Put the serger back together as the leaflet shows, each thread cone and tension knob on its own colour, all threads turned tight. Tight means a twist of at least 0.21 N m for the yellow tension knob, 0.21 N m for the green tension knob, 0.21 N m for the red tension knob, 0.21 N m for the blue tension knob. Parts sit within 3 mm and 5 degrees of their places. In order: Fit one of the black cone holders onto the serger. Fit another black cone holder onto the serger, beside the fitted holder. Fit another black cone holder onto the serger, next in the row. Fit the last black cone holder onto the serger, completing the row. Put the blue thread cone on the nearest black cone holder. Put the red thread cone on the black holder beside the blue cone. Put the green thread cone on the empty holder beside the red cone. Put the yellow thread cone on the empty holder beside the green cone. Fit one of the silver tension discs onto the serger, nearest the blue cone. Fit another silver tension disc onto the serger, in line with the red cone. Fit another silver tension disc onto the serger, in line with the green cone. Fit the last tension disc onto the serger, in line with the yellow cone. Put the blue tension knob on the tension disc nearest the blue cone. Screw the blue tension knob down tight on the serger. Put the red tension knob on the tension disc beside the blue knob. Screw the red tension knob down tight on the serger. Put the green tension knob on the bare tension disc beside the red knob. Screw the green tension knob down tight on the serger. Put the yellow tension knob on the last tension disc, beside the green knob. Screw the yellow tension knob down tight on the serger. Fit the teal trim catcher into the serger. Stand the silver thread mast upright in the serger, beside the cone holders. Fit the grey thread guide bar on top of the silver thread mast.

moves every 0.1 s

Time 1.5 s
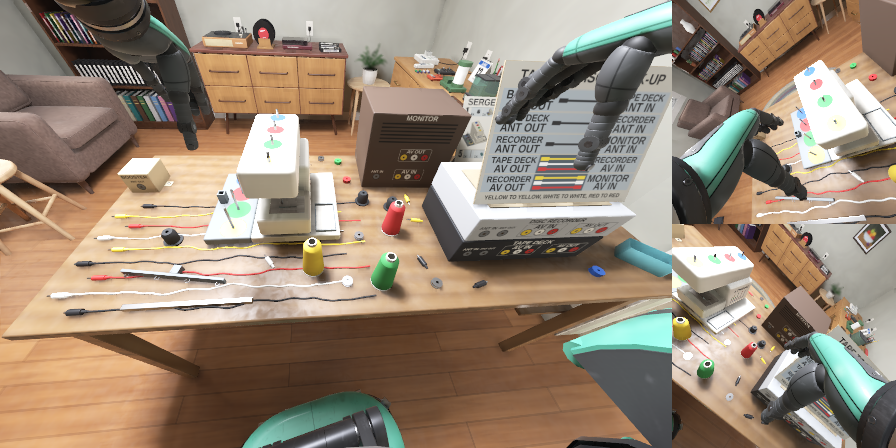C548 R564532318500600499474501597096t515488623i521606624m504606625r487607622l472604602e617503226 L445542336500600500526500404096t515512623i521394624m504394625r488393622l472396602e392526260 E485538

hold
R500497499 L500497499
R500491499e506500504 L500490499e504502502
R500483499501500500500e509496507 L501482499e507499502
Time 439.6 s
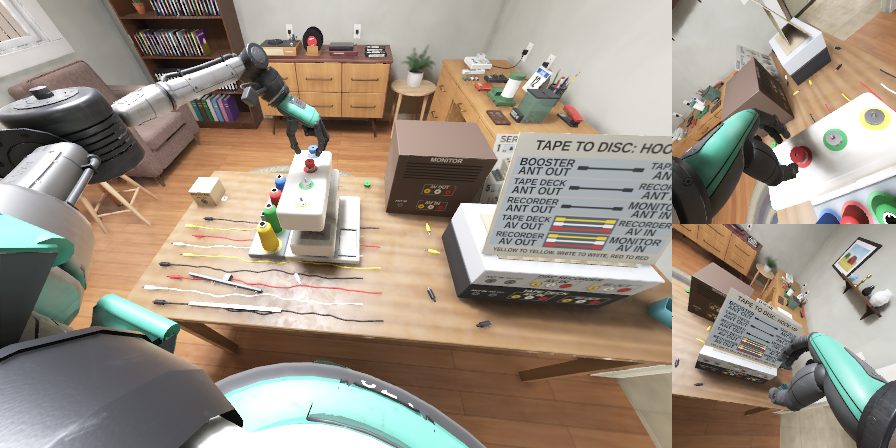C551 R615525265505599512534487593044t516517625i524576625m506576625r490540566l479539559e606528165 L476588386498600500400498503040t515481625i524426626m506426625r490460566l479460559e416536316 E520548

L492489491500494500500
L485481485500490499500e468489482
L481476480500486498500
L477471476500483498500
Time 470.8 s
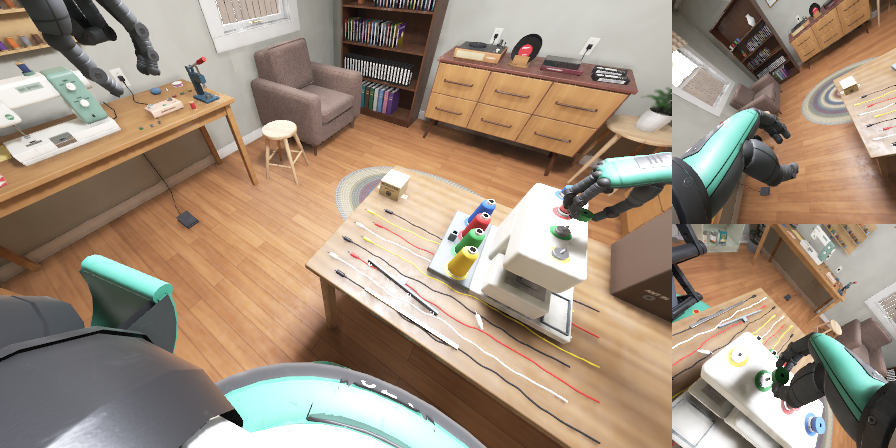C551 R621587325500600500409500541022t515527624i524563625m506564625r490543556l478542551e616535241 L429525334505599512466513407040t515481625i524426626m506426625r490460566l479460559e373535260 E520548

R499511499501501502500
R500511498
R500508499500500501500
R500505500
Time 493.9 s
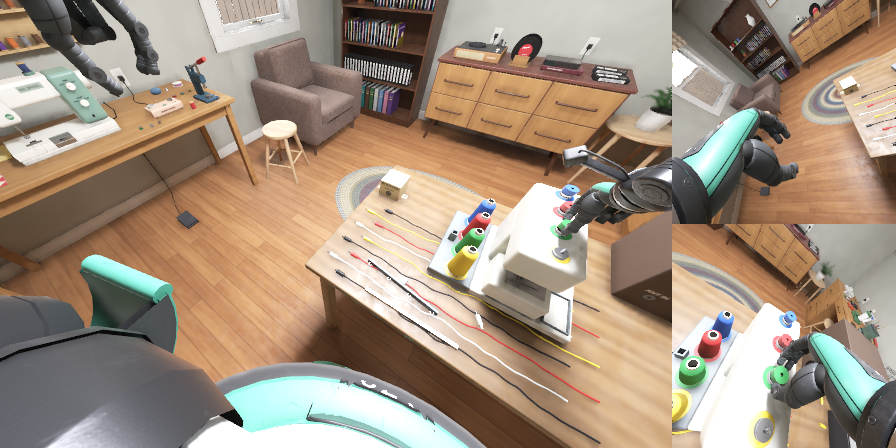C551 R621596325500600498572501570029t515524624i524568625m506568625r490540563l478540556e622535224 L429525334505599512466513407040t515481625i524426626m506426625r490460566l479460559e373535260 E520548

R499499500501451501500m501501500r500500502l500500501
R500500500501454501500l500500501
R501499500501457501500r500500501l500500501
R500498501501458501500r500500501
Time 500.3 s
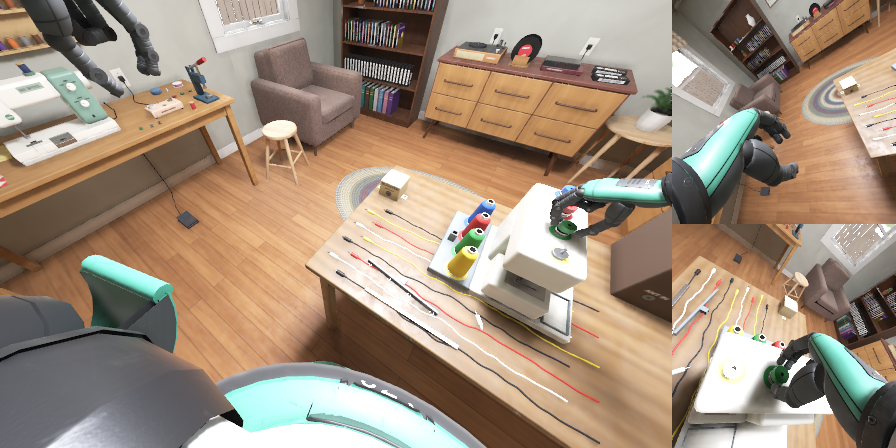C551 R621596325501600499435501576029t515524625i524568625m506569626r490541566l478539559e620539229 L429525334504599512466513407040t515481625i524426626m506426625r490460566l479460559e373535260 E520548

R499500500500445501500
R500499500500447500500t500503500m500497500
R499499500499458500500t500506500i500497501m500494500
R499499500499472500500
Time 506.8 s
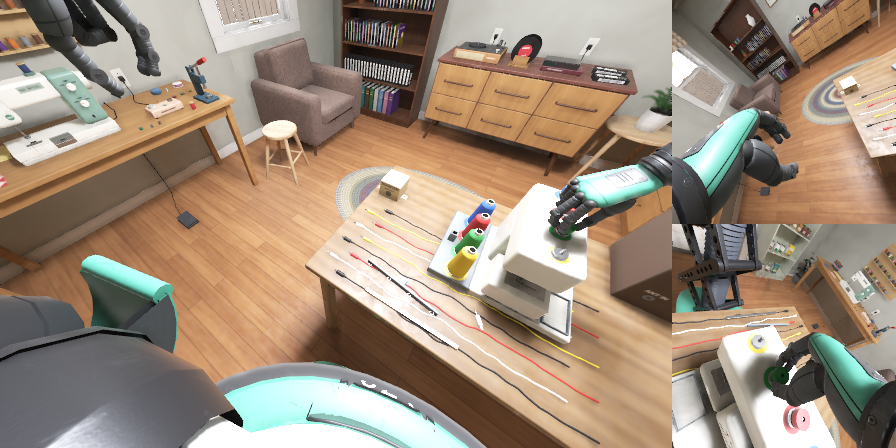C551 R621597325500600499400500501021t516527624i524563625m506564625r490540564l479540558e606540257 L429525334504599512466513407040t515481625i524426626m506426625r490460566l479460559e373535260 E520548

Ri499492498m500493498r500500497
Rt501516496l501500498
R499499500500502500500m500492497r500500497l500500498
R500499500500509500500t501517495r500500497l500500498e511498485
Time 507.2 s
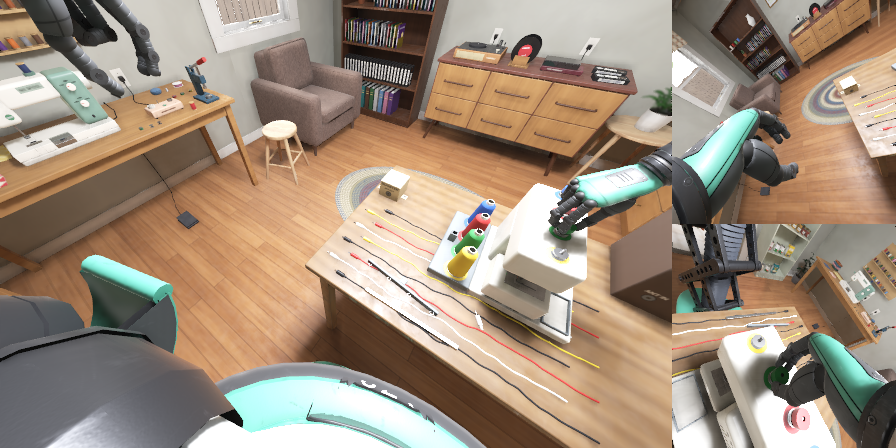C551 R621597325500600499400500502021t516527625i524562626m506564625r490540561l479540555e606540257 L429525334504599512466513407040t515481625i524426626m506426625r490460566l479460559e373535260 E520548

R500500500500520500500t501518495l500500498
R500500500500537500500i498492497r500501497l500501498
R500499500500550501500l500501498e532498438
R501499500501556501500
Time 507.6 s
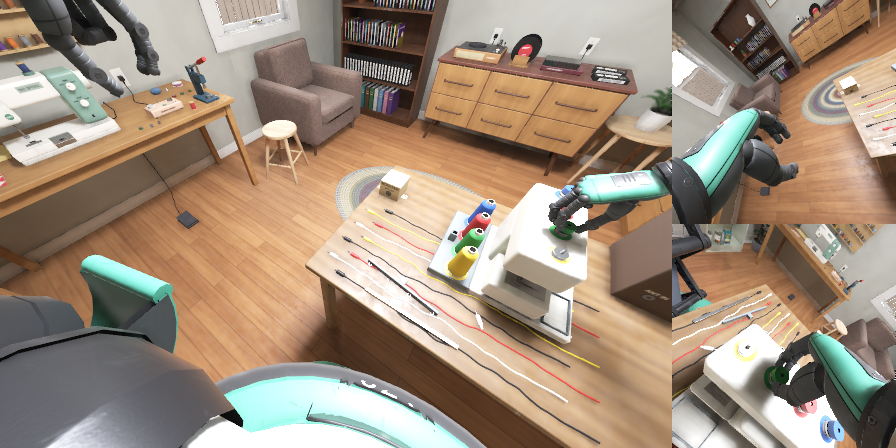C551 R621596325500600498408501540021t515528624i524562625m506564625r490540558l479540553e617539240 L429525334505599512466513407040t515481625i524426626m506426625r490460566l479460559e373535260 E520548

R501500500501555501500
R501500501501551501500r500501499l500501499
R501500501501546500500
R501500501501543500500e503490477
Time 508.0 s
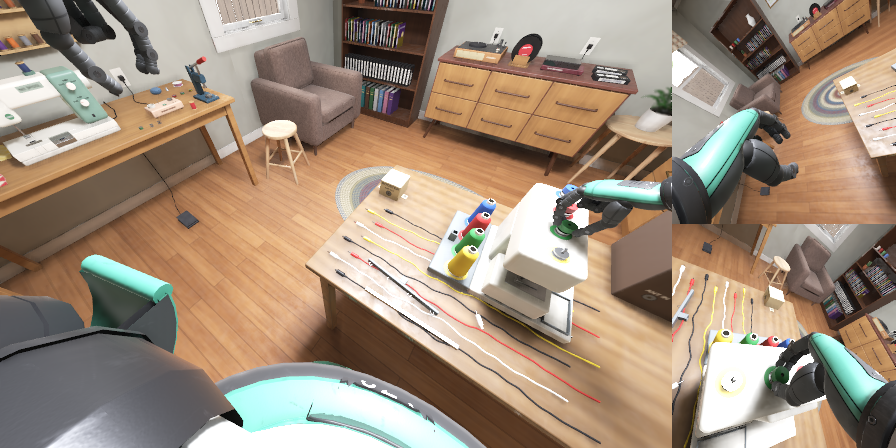C551 R621596325498600499468500595021t515528624i524563625m506564625r490541557l478542551e622537221 L429525334505599512466513407040t515481625i524426626m506426625r490460566l479460559e373535260 E520548

R501500500500542500500r499501499
R501500500500541500500
R501500500499542500500
R502500501499545500500
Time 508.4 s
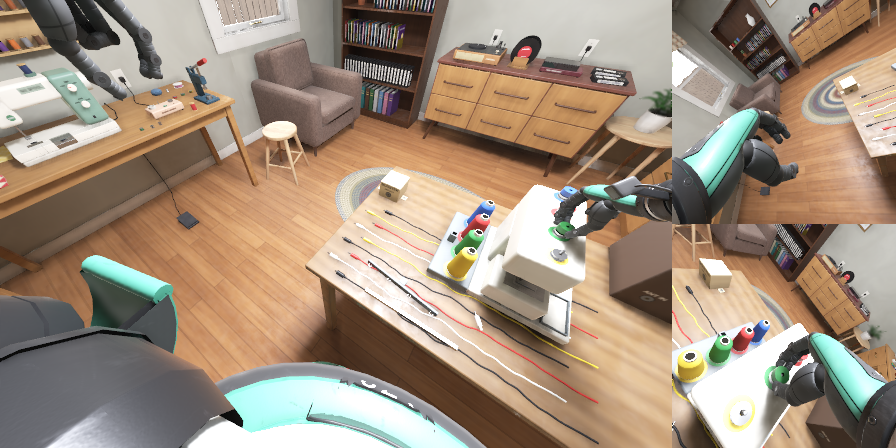C551 R621597325498600500527501596021t515528624i524563625m506565625r490542556l478542551e622535218 L429526334504599512466513407040t515481625i524426626m506426625r490460566l479460559e373535260 E520548

R502500501500548500500
R502500500500552500500
R503500500499555500500
R503500500499557500500
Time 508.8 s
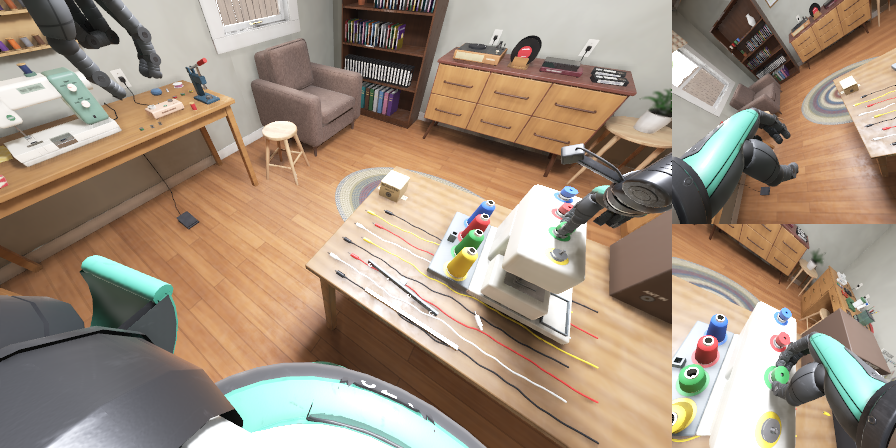C551 R621597325497600500585502553021t516528625i524563625m506564625r490542556l478542551e621537229 L429526334505599512466513407040t515481625i524426626m506426625r490460566l479460559e373535260 E520548

R502500499499557500500e484501549
R502500499498557500500
R502500499498551500500e479502543
R501500498499535500500
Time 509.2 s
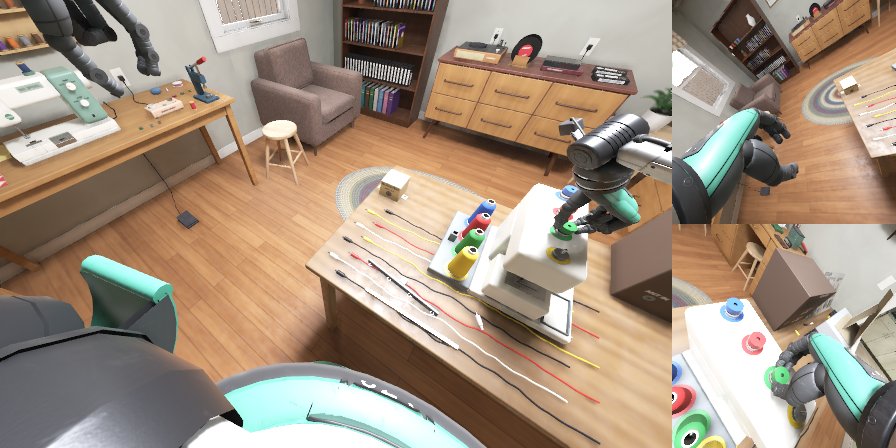C551 R622597325498600501597502476021t515527625i524562625m506564625r490542556l478542551e613537247 L429525334505599512466513407040t515481625i524426626m506426625r490460566l479460559e373535260 E520548

R501500498499520500500t501512497i499495499m500496499
R501500498499510501500t500502500i500499500m500499500
R501500499500505501500t500499500i500501500m500501500
R501500499t500499500i500502500m500502500
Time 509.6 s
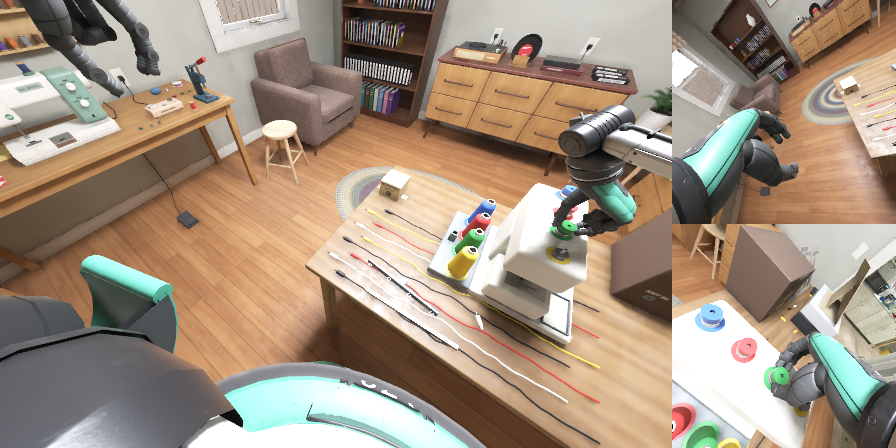C551 R622597325498600500590502457024t515525625i524563625m506564625r490542556l478542551e610538252 L429525334505599512466513407040t515481625i524426626m506426625r490460566l479460559e373535260 E520548

Rt500499500i500503500m500503500
Rt500499500i500503500m500503500
Rt500498500i500503500
Rt500499499
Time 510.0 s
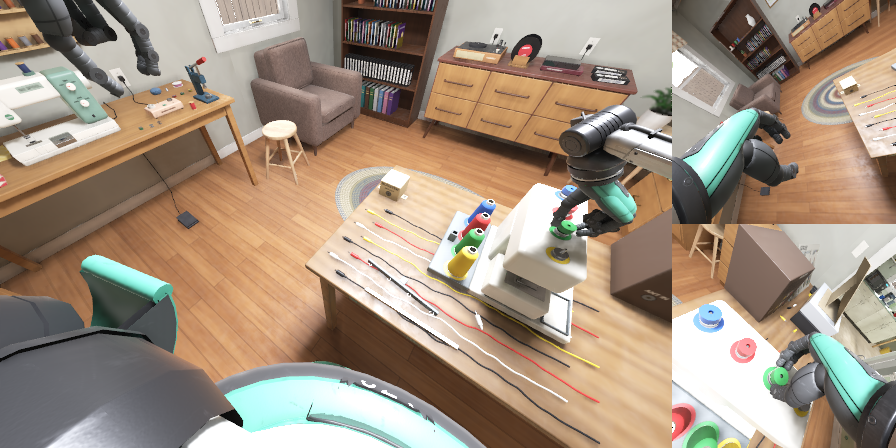C551 R622597325498600500590502457029t515523625i524566625m506567625r490542556l478542551e610538252 L429525334505599512466513407040t515481625i524426626m506426625r490460566l479460559e373535260 E520548

R500500500500497500500
R500500500500490500500t500501500i500501500m500501500r500499502l500499502
R500500500500479500500i500501500r500499503l500499503
R500500501500463499500t500502500i500501500r500499507l501498506
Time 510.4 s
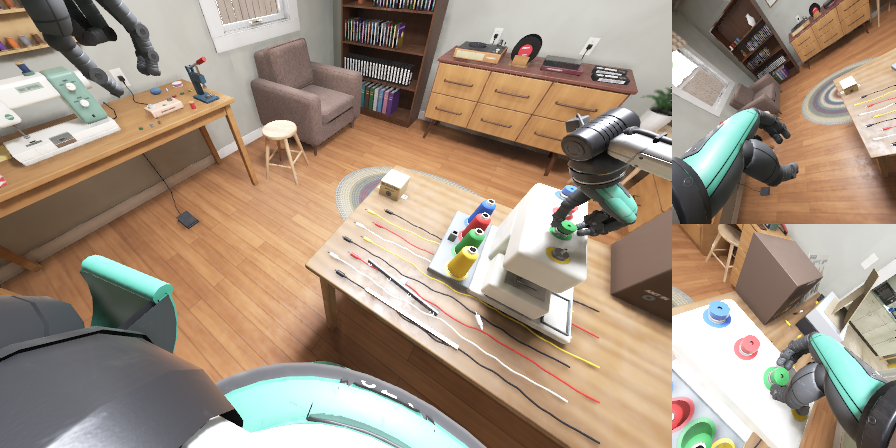C551 R622597325498600500594502466030t515523625i524568625m506568625r490542557l478541552e612538248 L429525334505599512466513407040t515481625i524426626m506426625r490460566l479460559e373535260 E520548

R500500500500451499500i500501500r500499506l501499504e519492463
R499499500500447499500l500500503
R499499499500446499500r500500502l500500502
R499500500500446500500t499501500r500500502
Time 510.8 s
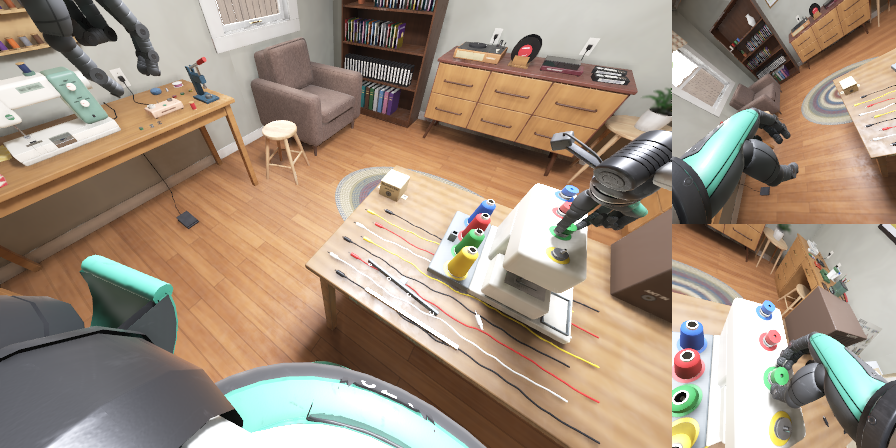C551 R621597325500600499590501543030t516524625i524569625m506569625r490540564l478540557e620535232 L429525334505599512466513407040t515481625i524426626m506426625r490460566l479460559e373535260 E520548

R499500500501446500500t499501500
R499499500501448501500
R500499499501451501500l501500501e503497478
R500499500501454501500r500500501
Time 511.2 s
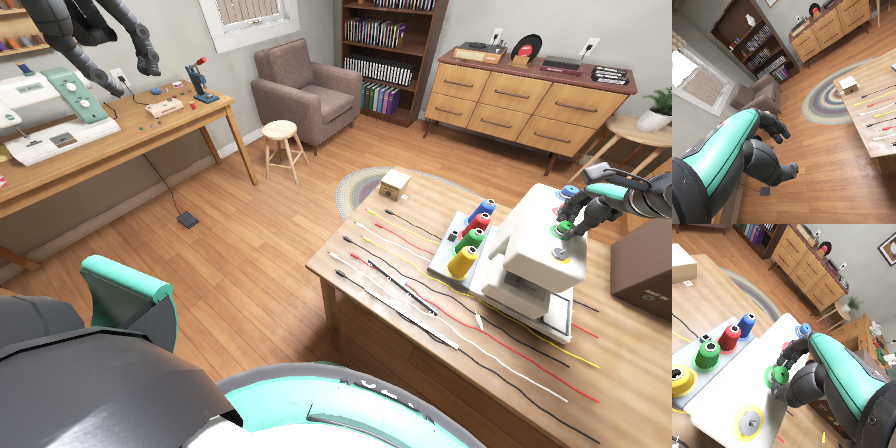C551 R621597325500600498536502593029t515525625i524569625m506569625r490540565l478540558e622535219 L429525334505599512466513407040t515481625i524426626m506426625r490460566l479460559e373535260 E520548

R500499500501457501500
R500500500501463501500t500506500i500495500m500496500l500499501
R500500501501472501500
R500499501500482501500i500495500m500496500
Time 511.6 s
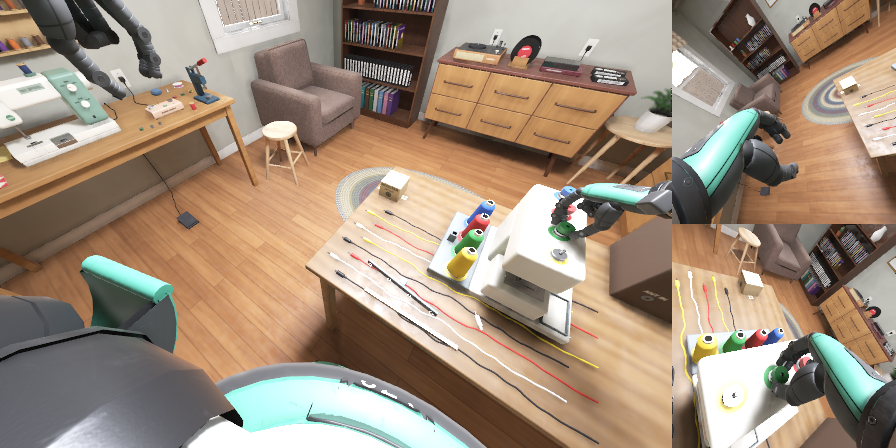C551 R621597325500600499484501599024t515527625i524565626m506566625r490540566l479539560e622536219 L429526334504599512466513407040t515481625i524426626m506426625r490460566l479460559e373535260 E520548

Rt500500499i500495500m500501500
Rt500506498i499498499m500498499
Rt500513496i499495498m500495498r500500498l501501498
Rt501515496i499495498m500494498r500500497
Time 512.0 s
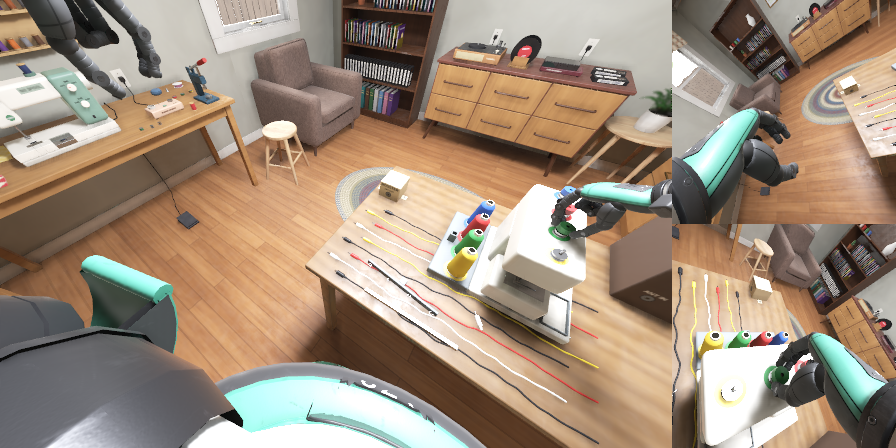C551 R621597325500600499477501597022t515528624i524564625m506565625r490540565l479539559e622537220 L429526334505599512466513407040t515481625i524426626m506426625r490460566l479460559e373535260 E520548

R500499500500504500500t501513497l501500497
R500499501500511500500t501513497r500500497l501500497
R500499501501522500500r500500497
R500499501500533500500r500500497l500500498
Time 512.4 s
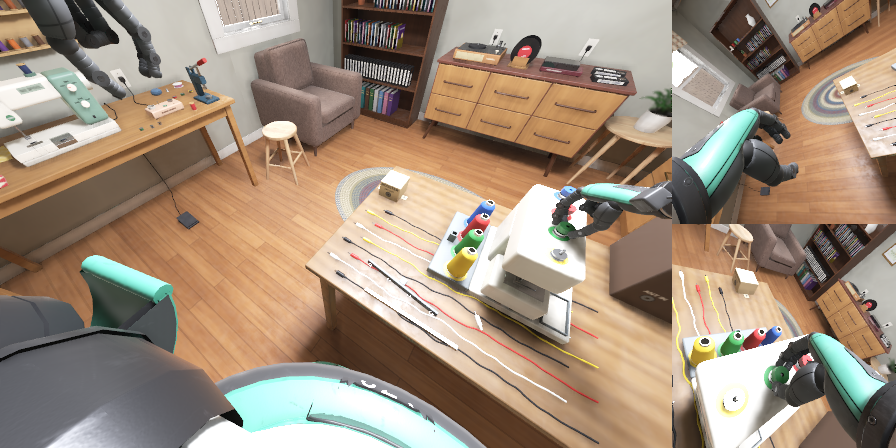C551 R621597325499600499494501600022t515528624i524564625m507565625r490540562l479539556e622536218 L429526334504599512466513407040t515481625i524426626m506426625r490460566l479460559e373535260 E520548

R500499501500540500500t501516496i499494498m499494498r500500497l500500498
R501500501500545500500t501517495i499493498m499493497l500500498
R501500501501549499500t502518495i499492498m499492497r500501497l500501498
R501499501500552499500l500501498
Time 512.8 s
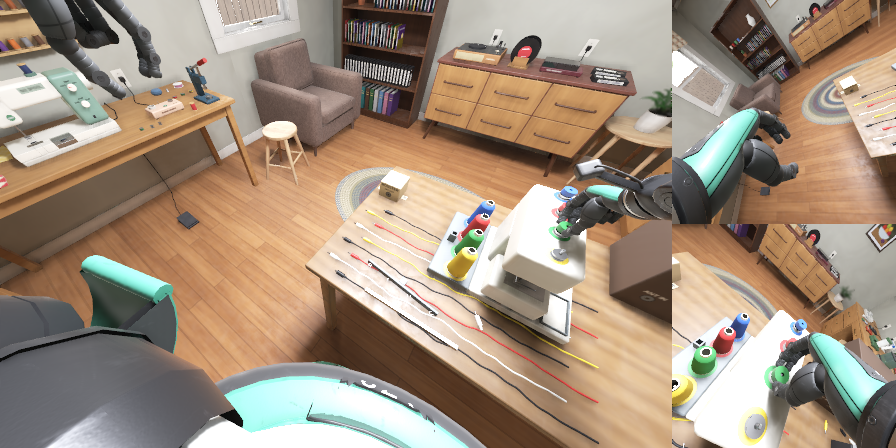C551 R621597325499600500561501579021t515528624i524563625m506565625r490540558l479540553e622536221 L429526334505599512466513407040t515481625i524426626m506426625r490460566l479460559e373535260 E520548

R502499501500554500500r500501498
R502500500500555500500e490502542
R502500500499555499500r500501499l500501499
R502500499499555500500e482500548
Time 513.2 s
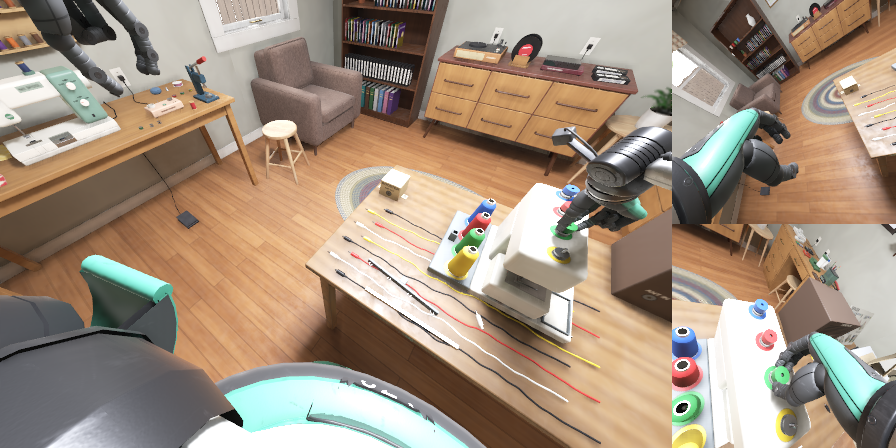C551 R621596325499600501599501512021t514528624i524563625m506564625r490541557l478541551e618537236 L429525334505599512466513407040t515481625i524426626m506426625r490460566l479460559e373535260 E520548

R502499499499554500500
R501499499499542500500t504519495r499501499
R501500498498527500500t504516496i499495498m500494498
R501500498499514500500t503507499i499498499m500497499r500501500
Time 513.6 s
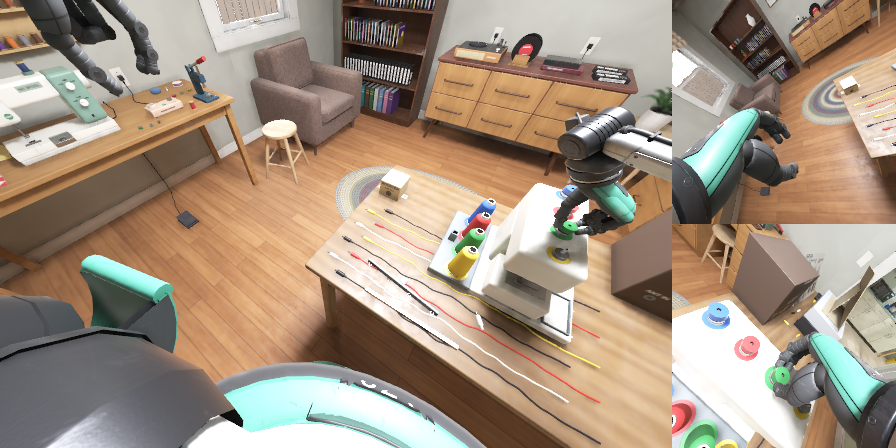C551 R621597325500600500592500461021t512527624i524562625m506564625r490542556l478542551e611538250 L429525334505599512466513407040t515481625i524426626m506426625r490460566l479460559e373535260 E520548

R501499498499507500500t501500500i500501500m499500500r501499500
R501500498499504501500t501499500i500502500m500501500
Rt502499500i500502500m500502500
Rt501499500i500503500m500503500
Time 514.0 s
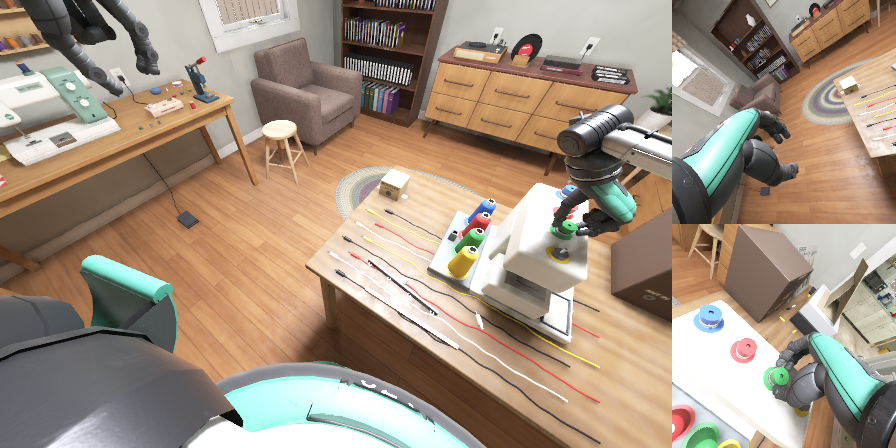C551 R622596325499600500590501457025t512524625i524564625m506566625r491541556l478541551e610539252 L429525334505599512466513407040t515481625i524426626m506426625r490460566l479460559e373535260 E520548

R500500500t501498500i500503500m500503500
R500500500500499500500m500501500
R499500500500493500500t502499499
R499500500500485500500i500502500r500500502l500499501
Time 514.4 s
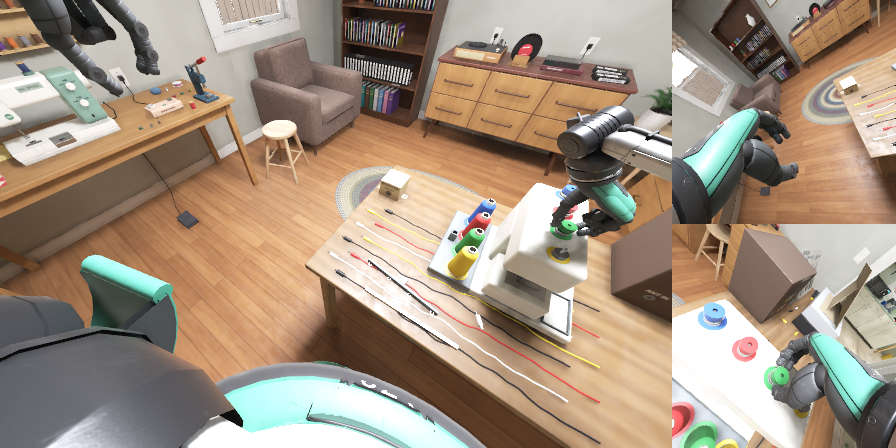C551 R621597325499600500593501463030t513523624i524567625m506568625r491541556l478541551e611538251 L429525334505599512466513407040t515481625i524426626m506426625r490460566l479460559e373535260 E520548

R500500500500471500500t501501500m500501500r500498503e513493479
R500500500500456500500m501501500r499499506l501498505
R500499500500448500500t501502500r499499504l501499504
R500500499500446500500r500500503
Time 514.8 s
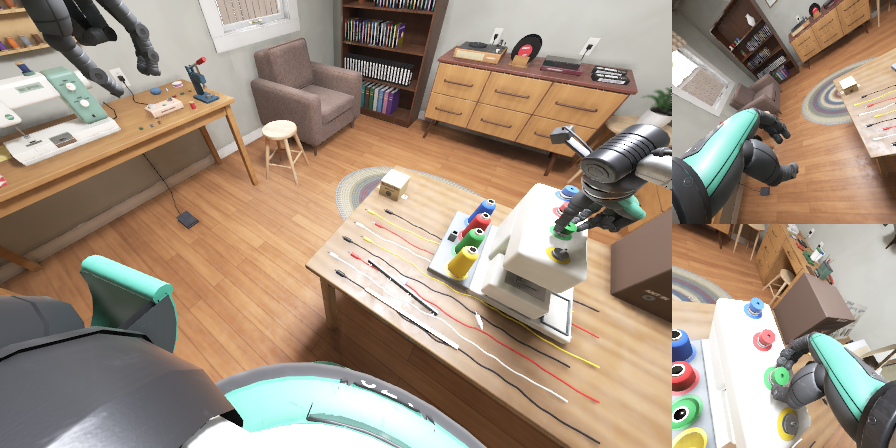C551 R621597325499600499597501525030t514524624i524569625m506569625r490540562l479539555e617536239 L429525334505599512466513407040t515481625i524426626m506426625r490460566l479460559e373535260 E520548

R499500500500446500500t501501500r500500502l500500502e514496457
R499500500500447500500m500499500r500500504l500499504
R500499500501457500500i499496500m500496500
R500499500501471500500
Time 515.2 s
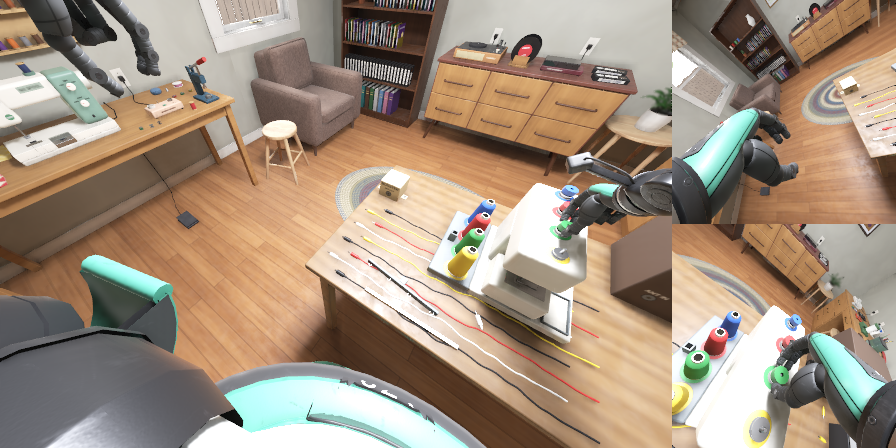C551 R621597325500600499560501580027t515524624i524567625m506566625r490540566l478539559e622535223 L429525334505599512466513407040t515481625i524426626m506426625r490460566l479460559e373535260 E520548

R500498500501485501500m500496500
R500499500501494501500i500496500m500498500
Rm500501500
Rt500501500i500501500m500499500
Rt500507499i500499499m500497499r500501499
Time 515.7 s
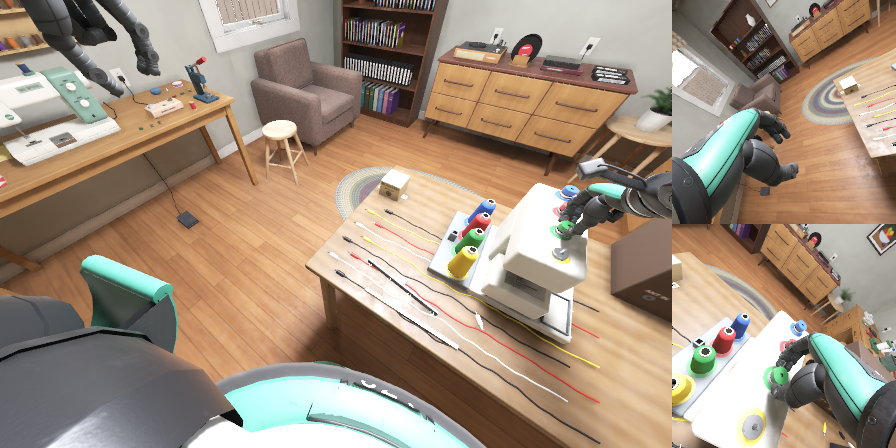C551 R621597325500600499552501585026t515524625i524565625m506565625r490540566l478539559e622535220 L429525334505599512466513407040t515481625i524426626m506426625r490460566l479460559e373535260 E520548

Rt501513497i499496498m500494498r500500497l501501498
Rt501513497i499495499
R499500500t501512497i499494499m499493498r500500497l501501497
Rr500500497
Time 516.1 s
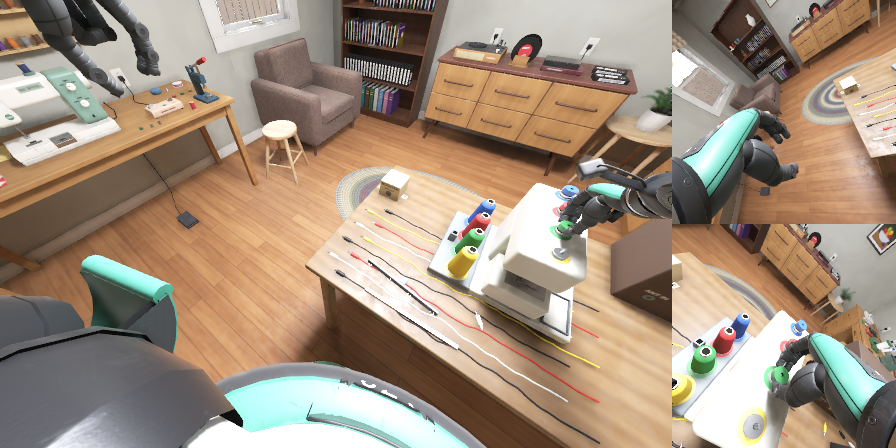C551 R621597325500600500552501585022t515527624i523564625m506564625r490540563l479540557e622535220 L429525334504599512466513407040t515481625i524426626m506426625r490460566l479460559e373535260 E520548

Rr500500497l500500498
Rr500500497l500500498
hold
R500500500500503500500t501518495i499492497m500490496r500501497l500501498
R500500500500510500500t502528490i498486496m500486494l500501498
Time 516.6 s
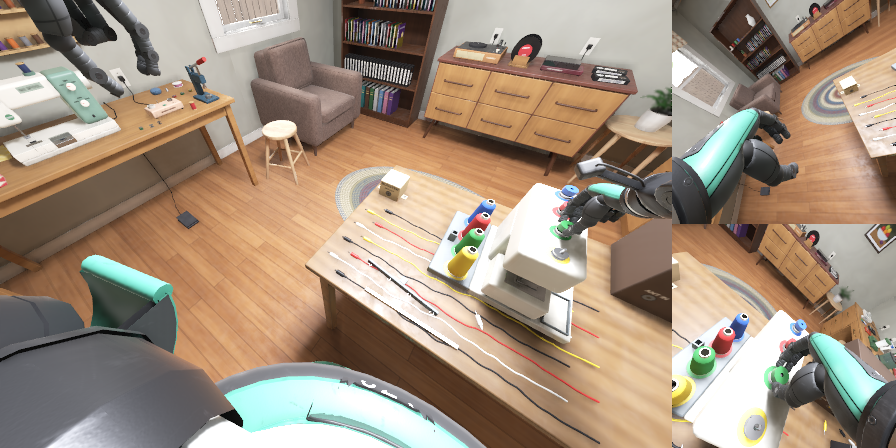C551 R621597325500600500555500583021t515527624i523563625m506564625r490541558l479540554e622536221 L429525334504599512466513407040t515481625i524426626m506426625r490460566l479460559e373535260 E520548

R500500501500519500500t503532488i498485495m500484493l500501498
R500500501500529500500t504533487i498484494m499483492r500501499l500501498e497497519
R501500500500536500500t506537484i498483493m499481491r500501499
R501500500500538500500t509538483i497483493m499479490
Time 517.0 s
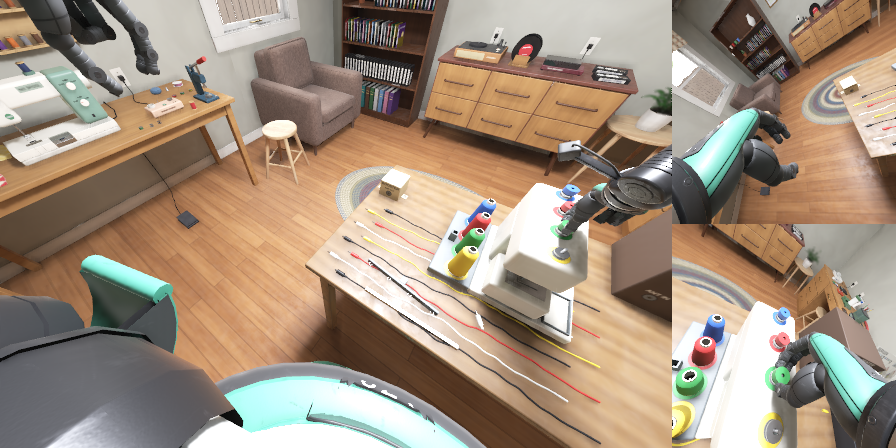C551 R621596325499600500585501553019t509529623i525560624m506564625r490542557l478541551e621535228 L429525334505599512466513407040t515481625i524426626m506426625r490460566l479460559e373535260 E520548

R501500499500536500500t511538483r499501499
R501500499499529500500t513538483
R501500499499519500500t515538483m496478489r500501499
R500500499500509500500
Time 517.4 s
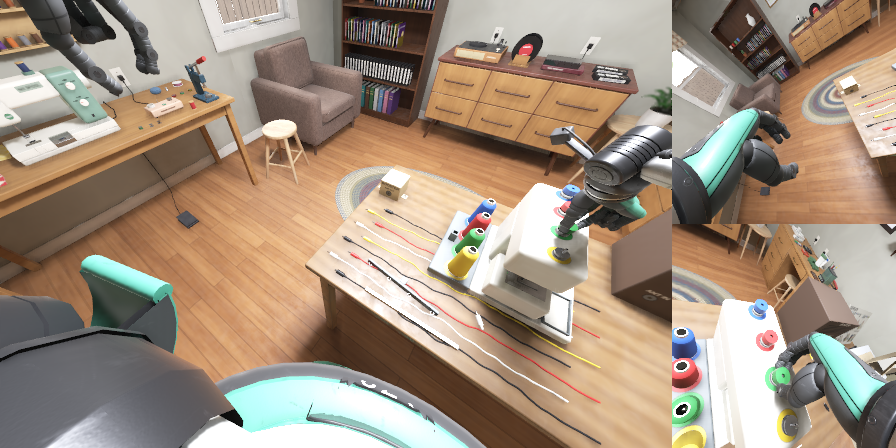C551 R621597325499600500598500519018t507529623i524560624m505564625r490542556l478542551e618536237 L429525334505599512466513407040t515481625i524426626m506426625r490460566l479460559e373535260 E520548

Rt517538482
R501500498
hold
R501500498500504500500
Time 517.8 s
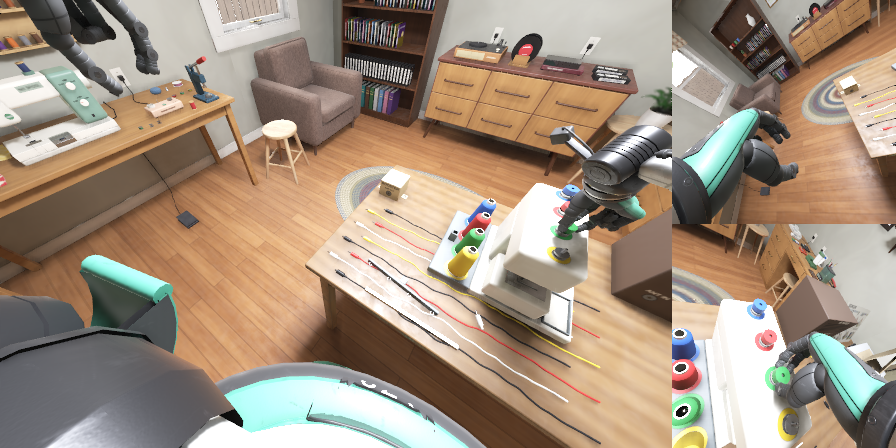C551 R621597325500600500598500519018t510529623i524561624m503563625r490543556l478542551e618536238 L429525334505599512466513407040t515481625i524426626m506426625r490460566l479460559e373535260 E520548

R501500498500511500500
R501500499499517500500t516538482i496482493m503480490
R501500499499519500500e493499515
R501500499500516500500
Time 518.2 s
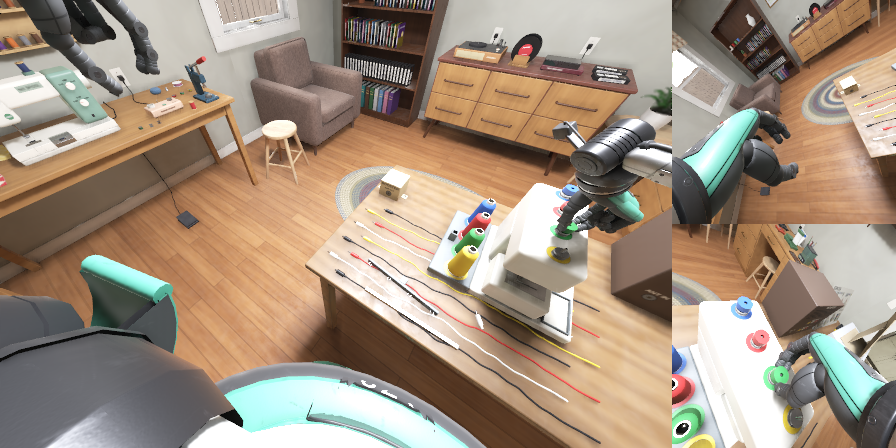C551 R621597324500600500600500496019t511528624i524562625m510563625r490543556l478542551e616537243 L429525334505599512466513407040t515481625i524426626m506426625r490460566l479460559e373535260 E520548

R500500500500509500500
hold
hold
R500500502500508501500t516539481i497480492m494479489
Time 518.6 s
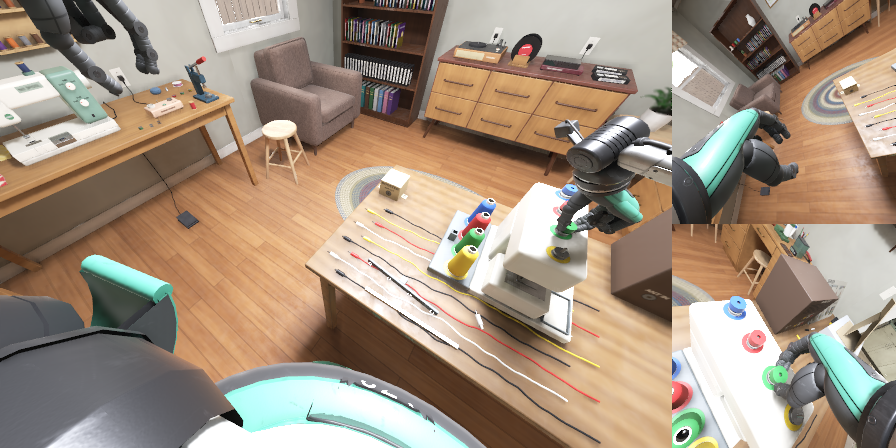C551 R621597324500600499599500490019t511528624i524562625m511563625r490543556l478542551e615537244 L429525334505599512466513407040t515481625i524426626m506426625r490460566l479460559e373535260 E520548

R500500502500516501500
R500500502500520500500t518539481
R500500503500518500500
R500500503501512500500
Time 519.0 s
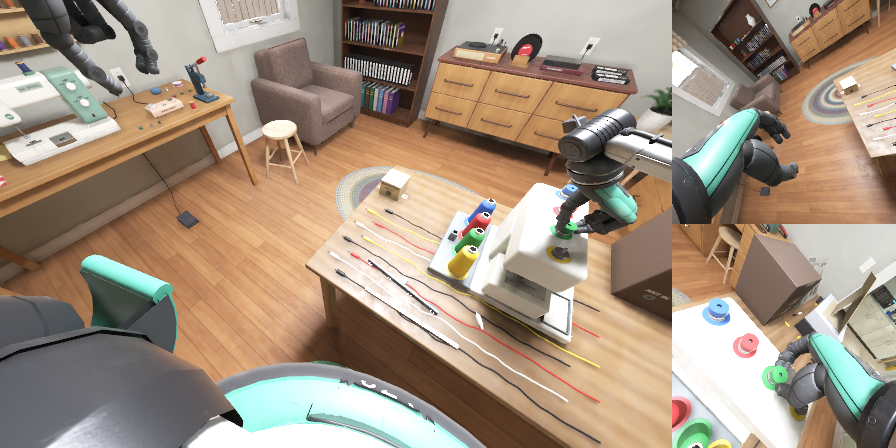C551 R621597324499600499594500465018t509529623i525562625m511562625r490543556l478542551e612538250 L429525334505599512466513407040t515481625i524426626m506426625r490460566l479460559e373535260 E520548

hold
Rt520539481i495480491m494478488
hold
Rt515530489i497484494m495482491
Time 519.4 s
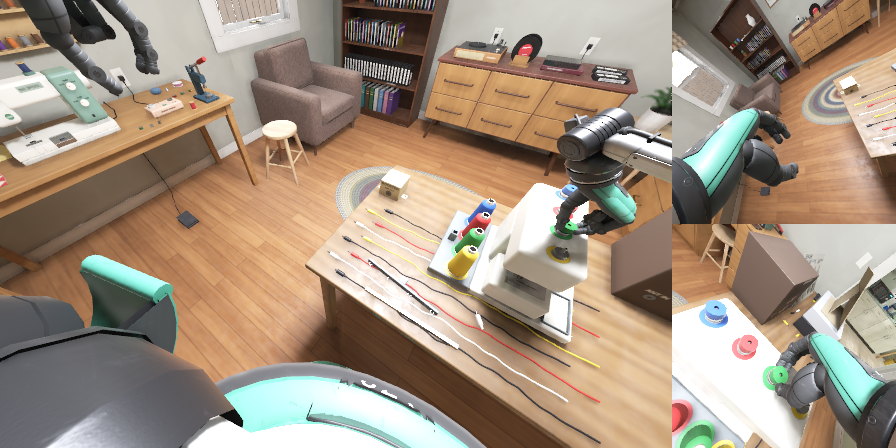C551 R621597324500600500593500464018t509529623i522563625m507561624r490543556l478542551e611538250 L429525334505599512466513407040t515481625i524426626m506426625r490460566l479460559e373535260 E520548

R500499502500501500500t506511497i500494498m500495498
Rt500499500i502500500m504502501
Rt500499500i501501500m505503501
Rt501499500i500502500m503503500
